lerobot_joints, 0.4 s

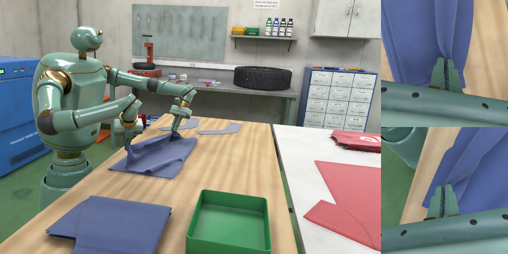R joints 67 56 -42 91 151 -135 -37, 483 -313 103, -23 42 -87, 87 50 1, 5. L joints 92 13 -78 54 137 -103 -47, 599 27 81, -22 -45 -87, -89 46 -1, 5. Torso joints 232. Base. Camera 951 -1411 525, -17 94 -28, 98 20 5
{"right_j1.pos": 66.7, "right_j2.pos": 56.3, "right_j3.pos": -42.2, "right_j4.pos": 91.4, "right_j5.pos": 151.2, "right_j6.pos": -135.2, "right_j7.pos": -36.6, "right_grip.pos": 4, "left_j1.pos": 92.3, "left_j2.pos": 12.6, "left_j3.pos": -77.5, "left_j4.pos": 53.6, "left_j5.pos": 137.2, "left_j6.pos": -102.9, "left_j7.pos": -46.8, "left_grip.pos": 4, "t1.pos": 231.9, "forward.pos": 0.0, "left.pos": 0.0, "turn_left.pos": 0.0}

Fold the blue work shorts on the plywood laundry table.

{"right_j1.pos": 59.7, "right_j2.pos": 56.9, "right_j3.pos": -40.4, "right_j4.pos": 96.3, "right_j5.pos": 144.6, "right_j6.pos": -133.7, "right_j7.pos": -42.1, "right_grip.pos": 0, "left_j1.pos": 90.4, "left_j2.pos": 13.2, "left_j3.pos": -79.0, "left_j4.pos": 57.8, "left_j5.pos": 134.1, "left_j6.pos": -103.7, "left_j7.pos": -48.9, "left_grip.pos": 0, "t1.pos": 232.0, "forward.pos": -0.1, "left.pos": 0.1, "turn_left.pos": 0.0}
